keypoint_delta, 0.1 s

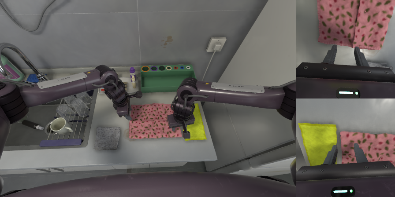R 151 666 274, 9 100 2, -98 9 -16, 42. L -99 662 351, 17 98 1, 6 0 -100, 45. Base. Camera 721, 0 83 56, 100 0 0

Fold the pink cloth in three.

R497509499508497493507501504 L500500500 B500500500
